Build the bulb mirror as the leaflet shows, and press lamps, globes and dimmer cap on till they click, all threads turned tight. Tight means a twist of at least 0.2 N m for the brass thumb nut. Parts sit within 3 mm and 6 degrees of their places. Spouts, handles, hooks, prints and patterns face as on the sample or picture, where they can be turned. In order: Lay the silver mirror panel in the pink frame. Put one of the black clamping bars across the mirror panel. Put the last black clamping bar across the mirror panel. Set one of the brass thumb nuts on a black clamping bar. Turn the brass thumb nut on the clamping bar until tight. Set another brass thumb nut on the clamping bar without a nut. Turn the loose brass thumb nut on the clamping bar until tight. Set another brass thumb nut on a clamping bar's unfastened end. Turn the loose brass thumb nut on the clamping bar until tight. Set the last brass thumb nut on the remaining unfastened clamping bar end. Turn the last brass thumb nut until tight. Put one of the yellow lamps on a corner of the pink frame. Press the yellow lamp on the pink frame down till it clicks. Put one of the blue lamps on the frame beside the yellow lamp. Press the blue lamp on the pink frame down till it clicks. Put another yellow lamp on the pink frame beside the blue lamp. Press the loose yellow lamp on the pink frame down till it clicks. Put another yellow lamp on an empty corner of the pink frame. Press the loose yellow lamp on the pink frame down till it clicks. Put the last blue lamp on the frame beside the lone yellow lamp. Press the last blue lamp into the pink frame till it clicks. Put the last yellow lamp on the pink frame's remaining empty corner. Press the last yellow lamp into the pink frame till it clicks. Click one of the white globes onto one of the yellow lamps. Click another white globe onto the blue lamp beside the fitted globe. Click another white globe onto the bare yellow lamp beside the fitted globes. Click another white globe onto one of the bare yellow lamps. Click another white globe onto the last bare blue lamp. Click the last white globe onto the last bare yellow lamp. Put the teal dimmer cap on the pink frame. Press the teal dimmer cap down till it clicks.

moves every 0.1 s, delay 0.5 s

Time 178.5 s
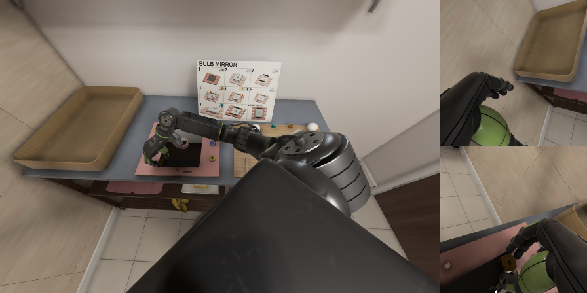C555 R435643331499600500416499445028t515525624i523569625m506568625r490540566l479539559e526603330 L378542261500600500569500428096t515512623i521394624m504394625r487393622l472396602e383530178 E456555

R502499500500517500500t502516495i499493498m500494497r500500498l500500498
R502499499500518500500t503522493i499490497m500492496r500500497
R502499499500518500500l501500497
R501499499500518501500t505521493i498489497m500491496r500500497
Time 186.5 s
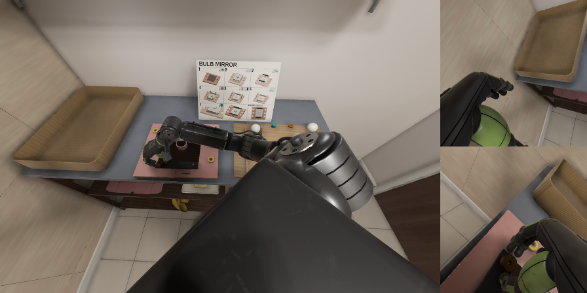C555 R434643329500600500401500487033t515524624i524571625m506572625r490541565l479539559e531608326 L378542261500600500569500428096t515512623i521394624m504394625r487393622l472396602e383530178 E456555

Rt500506500i500493500m500495500
R501499500500499501500
R502499500500499502500t500506500i500493500m500494500
Rt500505500i500493500m500494500
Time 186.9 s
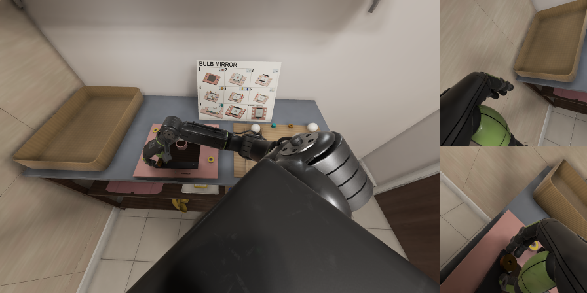C555 R434643329500600500401500487035t515522625i524571626m507571625r490540566l479539560e531608326 L378542261500600500569500428096t515512623i521394624m504394625r487393622l472396602e383530178 E456555

R501499500500501500500t500500499i500498500m500494500
R501499500500502500500i500498499m500494500
R502500500500503500500t501509497i499492497m500497498r500500499l500500499
R502499500500506500500t502521494i498487496m499493496r500500497l500500497
R502499500500509500500t503529491i497483495m499489494l501500497
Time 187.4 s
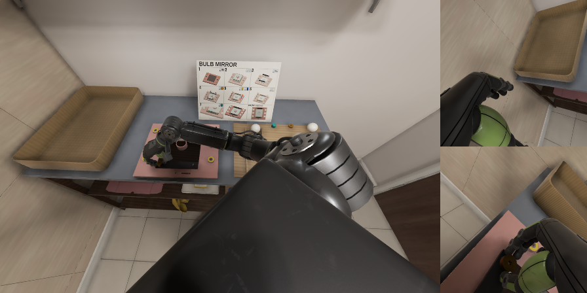C555 R434643329499600500401499486024t515527625i524565626m506567625r490540566l479539560e531609326 L378542261500600500569500428096t515512623i521394624m504394625r487393622l472396602e383530178 E456555

R502499500500511501500t502524493i498485496m499490496r500500497
R502499500500513500500r500500497l501501498
R501499500500513500500t504522493i497485495l501500498
R501499500500510500500m500489495r500500497l500500498
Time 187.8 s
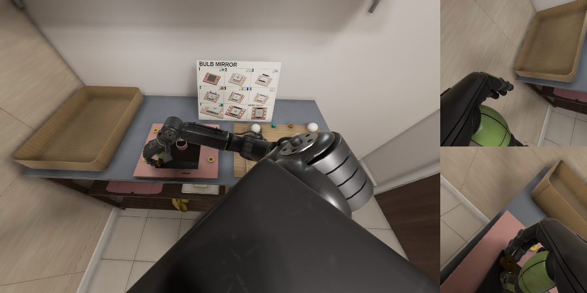C555 R434643329498600500401498488021t515527624i524564626m507562626r490540566l479539560e532609325 L378542261500600500569500428096t515512623i521394624m504394625r487393622l472396602e383530178 E456555

Rt507524492r500500497l500500498
Rt508526490i497484494m500487494l500500498
R502499501t509528490r500501497l500501498
Ri496483494l500501498
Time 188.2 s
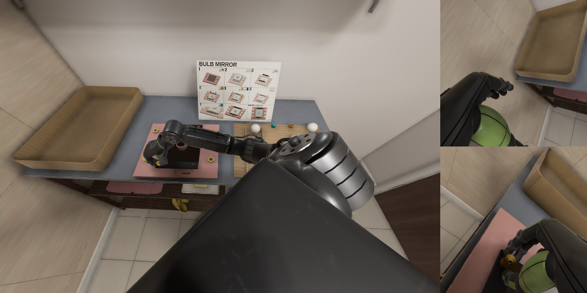C555 R434643329498600500400498505018t513530624i525563626m506563625r490540562l479539556e532611323 L378542261500600500569501428096t515512623i521394624m504394625r487393622l472396602e383530178 E456555

R502499501500503500500
R502499500500508500500t509528489r499501499l500501499
R502499500500511500500
R502499500500513500500
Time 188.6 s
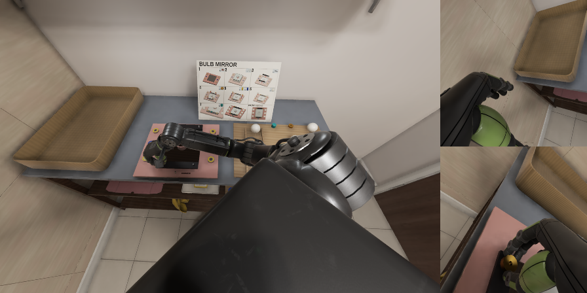C555 R434643329498600500401498513018t512530624i525562626m507563625r490540559l479540553e532612321 L378542261500600500569500428096t515512623i521394624m504394625r487393622l472396602e383530178 E456555

R502499501500511500500t512527489m498485493r500501499
R502499501500506500500
hold
R501499498500501500500t512527489i496480492m500491495
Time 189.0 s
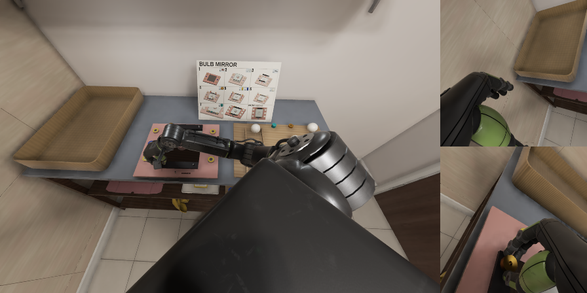C555 R434643329498600500402498520018t511530624i525562626m507563625r490542557l478541552e532613320 L378542261500600500569500428096t515512623i521394624m504394625r487393622l472396602e383530178 E456555

hold
hold
R501499498500505500500
R501499498500511500500
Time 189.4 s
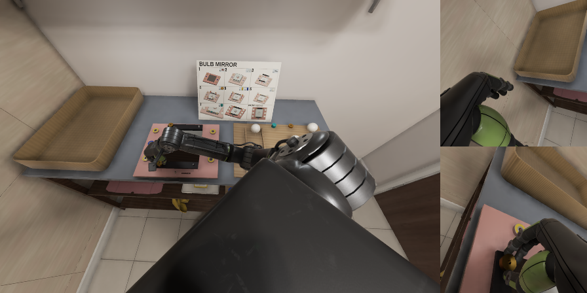C555 R435643330498600500405498532016t512531624i525564627m505560624r490542556l478541551e531615317 L378542261500600500569500428096t515512623i521394624m504394625r487393622l472396602e383530178 E456555

R501499497500513500500
R501499497500512500500
R501499497500507500500t514527490i496479492m500491497
R501499498500503500500
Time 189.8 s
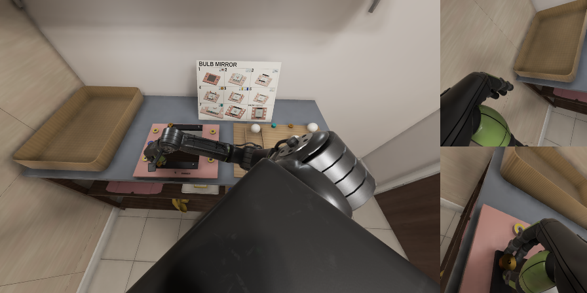C555 R435643330498600501406498533016t512531624i524564626m505560623r490542556l478541551e531615317 L378542261500600500569500428096t515512623i521394624m504394625r487393622l472396602e383530178 E456555

hold
Rt516527489
R501499498499501500500t516530487i496477491m500489495
R501499497499504500500t517532485i496476490m500488494
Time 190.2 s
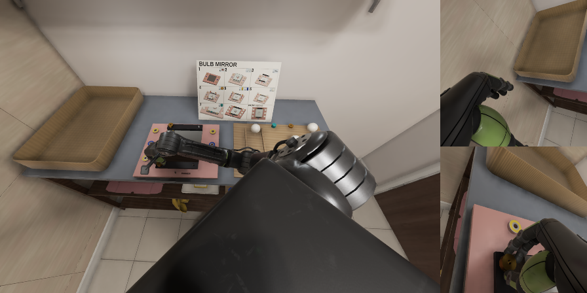C555 R435643329499600501413498549016t510532623i524563626m505560624r490542556l478541551e529617313 L378542261500600500569500428096t515512623i521394624m504394625r487393622l472396602e383530178 E456555

R501499497500506500500t517533485
R500499496500504500500i498475489m500492496
R499499494499502500500i498474489m500496498
R499499494i496473489m500498500
Rt512531485i494471487m500503502
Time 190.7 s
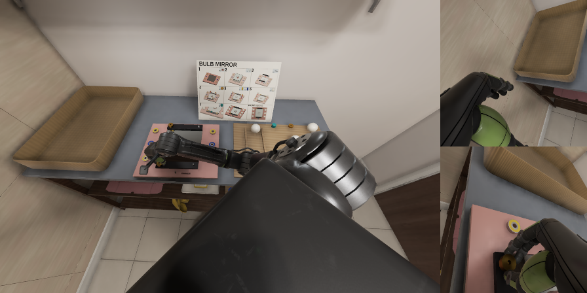C555 R435643330499600501414498551016t511531624i523564626m505560624r490542556l478541551e529617313 L378542261500600500569500428096t515512623i521394624m504394625r487393622l472396602e383530178 E456555

R500499499500500500500i499472488
Rt510528487i501475490m500496497
hold
Rt499516492i493483494m500492496
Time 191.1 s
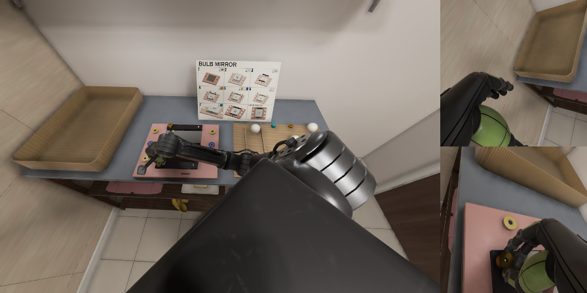C555 R435643330499600502417498556010t514533623i523565627m505551620r490542556l478541551e528618311 L378542261500600500569500428096t515512623i521394624m504394625r487393622l472396602e383530177 E456555

Rt499513494m500495499
Ri496483494
Rt502514493i496482493m500496499
Rt501515492i496482493m499495499
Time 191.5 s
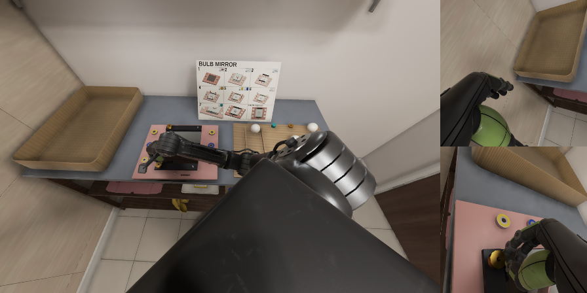C555 R435643331499600502417498556000t520551617i526556624m505551620r490542556l478541551e529618311 L378542261500600500569500428096t515512623i521394624m504394625r487393622l472396602e383530177 E456555

R501499500500500500500t501515491
Ri499481492
Rt502515490m500496498
Rt502511492i494485494
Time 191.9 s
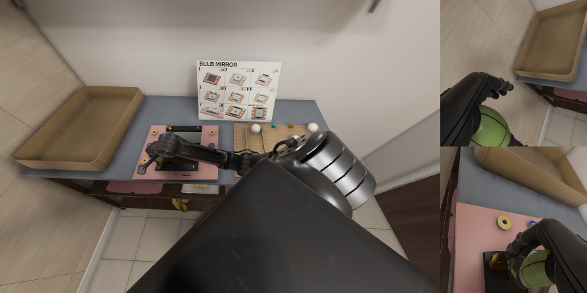C555 R435643331499600502417498556000t517552618i525555625m506547619r490542556l478541551e529618312 L378542261500600500569501428096t515512623i521394624m504394625r487393622l472396602e383530178 E456555

Rt501504497i494490495
R503498498t501502499i494491496
Rt501502499m501500500
Ri495491496
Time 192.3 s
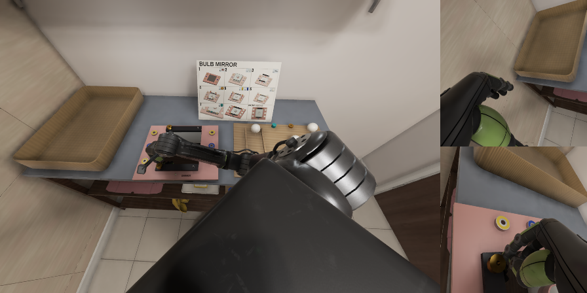C555 R435643331499600502418498557000t517559614i528550624m504543619r490542556l478541551e528618312 L378542261500600500569500428096t515512623i521394624m504394625r487393622l472396602e383530178 E456555

R501499501500500500500i497491495m501499500
Rt499502499m500498499
Ri496492495m499499499
R501499499t496502499i497493495
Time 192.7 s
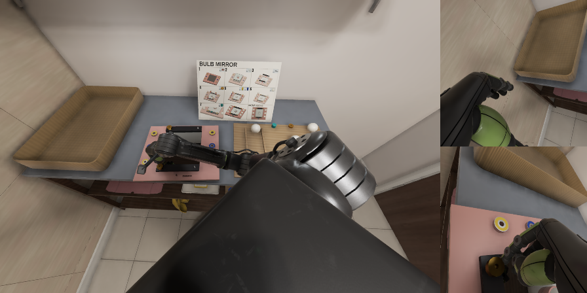C555 R435643331499600502417498556000t515562612i525547624m504542618r490542556l478541551e529618312 L378542261500600500569500428096t515512623i521394624m504394625r487393622l472396602e383530178 E456555

hold
Rt499496503i500498498m500503501r500500501
Rt498478510i503511503m501516506r500499504l501498502
Rt497459513i503528505m500527508r500498508l501498506
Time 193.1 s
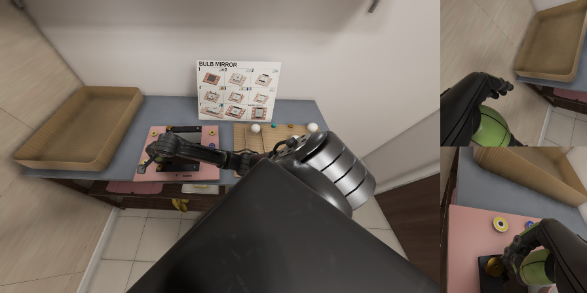C555 R435643331499600502417498556000t519561612i526547623m505541618r490542556l478541551e528618312 L378542261500600500569500428096t515512623i521394624m504394625r487393622l472396602e383530178 E456555

Rt496455512i503529504m500529507r500499505l500499505
Ri501523501m500522503l500499503
Rt499486501i499510500m501510500r500500502l500500502
Rt501496500i498503500
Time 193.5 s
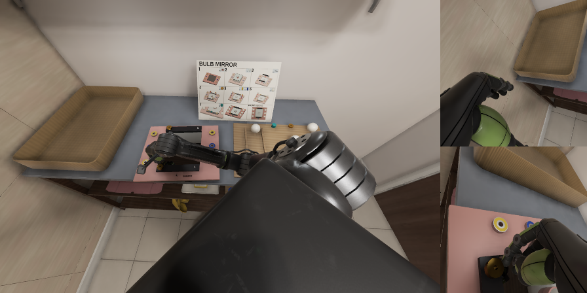C555 R435643331499600502417498556000t515562612i525545621m504543618r490542557l478541551e528618312 L378542261500600500569500428096t515512623i521394624m504394625r487393622l472396602e383530178 E456555

Rt502499499i497500500m501501500r500500502l500500502
Rt503501499i498499500r500500502l500500502
Rt504502499i499498500
Rt501501500
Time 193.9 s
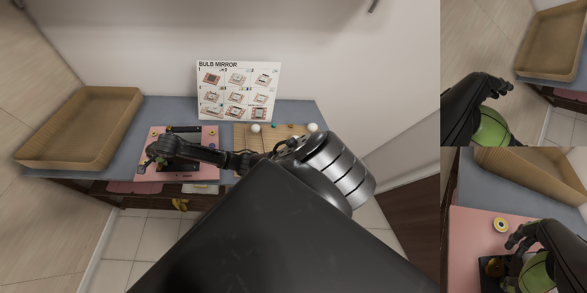C555 R435643331499600502417498556041t512518625i528575625m505573625r490541563l479539557e528618312 L378542261500600500569501428096t515512623i521394624m504394625r487393622l472396602e383530178 E456555

Ri499499500
R500499497499497501500t499500500
R499499493499492501500
R499499492499488500500t500501500i499499500m501499500
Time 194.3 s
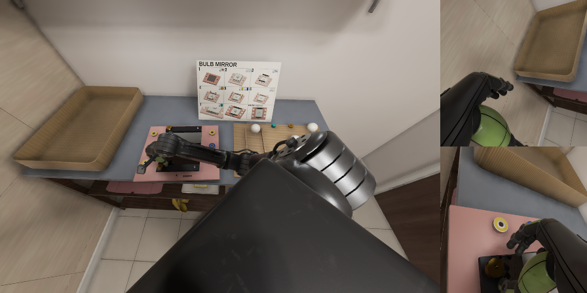C555 R435643331499600502417498556043t515518624i525576625m506575625r490541566l478539559e528618312 L378542261500600500569500428096t515512623i521394624m504394625r487393622l472396602e383530178 E456555

R498498495500485500500
R498498497500485501500t501501500
R499499498499488501500t501502500
R500499499499492500500
R500499499500497500500t501503500
